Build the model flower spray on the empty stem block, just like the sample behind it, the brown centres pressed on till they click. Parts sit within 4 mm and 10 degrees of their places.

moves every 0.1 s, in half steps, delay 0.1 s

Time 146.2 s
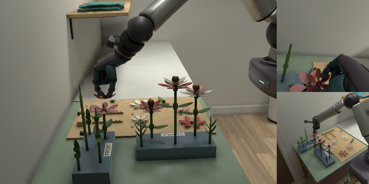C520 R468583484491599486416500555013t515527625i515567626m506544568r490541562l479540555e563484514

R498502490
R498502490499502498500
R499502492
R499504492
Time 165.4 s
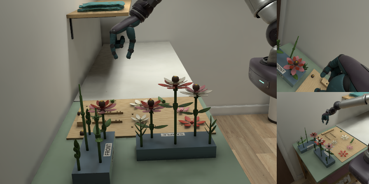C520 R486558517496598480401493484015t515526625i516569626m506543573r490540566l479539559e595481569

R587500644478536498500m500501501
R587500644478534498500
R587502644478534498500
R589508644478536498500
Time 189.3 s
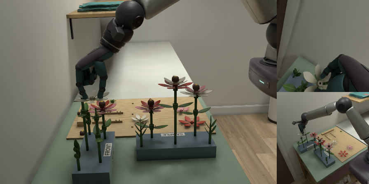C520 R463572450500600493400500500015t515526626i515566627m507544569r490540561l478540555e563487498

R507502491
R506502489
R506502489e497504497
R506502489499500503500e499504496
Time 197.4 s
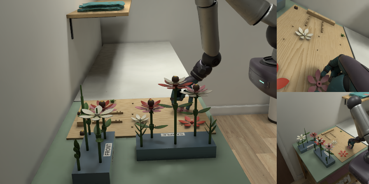C520 R539626552495599484404500529025t515519624i516573625m506543574r490540565l479539559e554494529

hold
hold
hold
Rt500512500i500489500
hold
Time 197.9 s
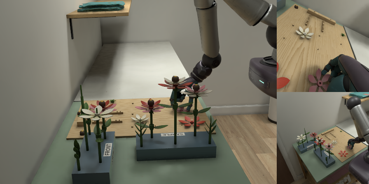C520 R539627552495599484404500529025t515519624i515575625m506543574r490540566l479539559e554494529

Rt500511500i500488500
Rt500501500i500497500
Rt500501500i500496499m500500498r500500498l500500499
Rm500500497r500500497l500500498
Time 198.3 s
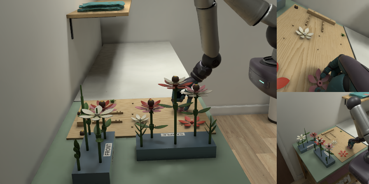C520 R539627552495599484404500529013t515527624i515567626m506543574r490540566l479539559e554494529

R502492499m500500497l500500497
R502476499m500500497r500500497
R495452493
R487426482m500500498r500501498l500501499
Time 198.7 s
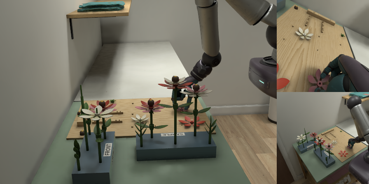C520 R539623551495599484404500529014t515526625i515566625m507544570r490540562l479539556e557491528

R472406461500502500500
R460394440500504500500
R447388424500506500500
R445388416500506500500
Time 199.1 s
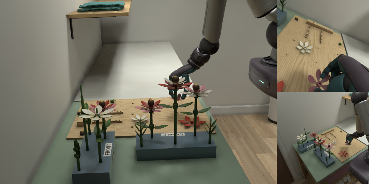C520 R533606543495599484405500531014t515526625i515566625m507544569r490541561l478540556e576473519

R439394412500506500500
R434402405500506500500
R429414397498506501500
R425426392498506501500
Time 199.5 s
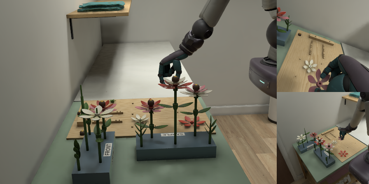C520 R521589527494599485406500535014t515526625i515566625m507544569r490541561l478540556e595464513

R422440386500508500500
R419450383500508500500
R416460380500508500500
R415466378500508500500e474522437
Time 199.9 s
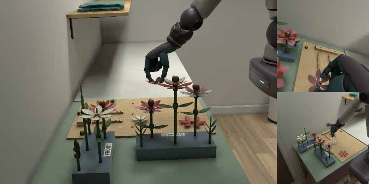C520 R507580506493599485408500539014t515526625i515566625m507544569r490541561l478540556e597465502

R413472379500508500500e466526440
R415472378501508502500
R416474380499508503500
R415474378499508503500
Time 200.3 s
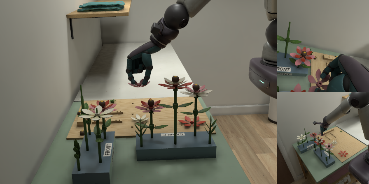C520 R492575485493599485410500544014t515526625i515566625m507544569r490541561l478540556e591470491

R415474378498508501500
R413474379500508500500
R416474382500508500500
R423476388500506500500
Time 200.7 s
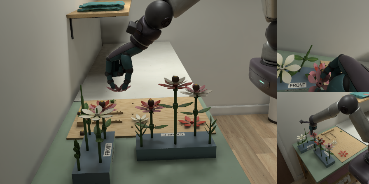C520 R477571464492599486412500548014t515526625i515566625m507544569r490541561l478540556e582479481

R437486408499506503500
R457504437
R477516468
R491512488
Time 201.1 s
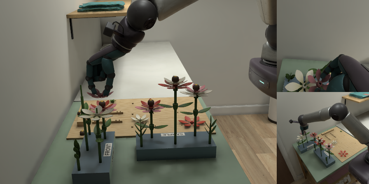C520 R468571450491599486414500550014t515526625i515566625m507544569r490541561l478540556e576488475

R497504499
hold
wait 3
R504498505
hold
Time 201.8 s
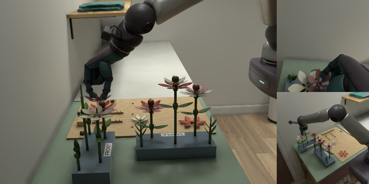C520 R467572450491599486414499550014t515526625i515566625m507544569r490541561l478540556e575488474

hold
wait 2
R501498497
R500500494
R500502489499500498500
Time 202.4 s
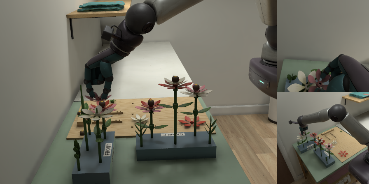C520 R467572450491599486414499550014t515526625i515566625m507544569r490541561l478540556e575488474

R500504489
R498502490
R498502490
R500502489
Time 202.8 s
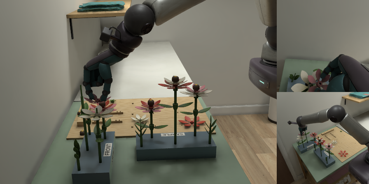C520 R467572448492599486414500550014t515526625i515566625m507544569r490541561l478540556e574490474

R500502489497502499500
R499504492
R500506494
R501510497500500500500
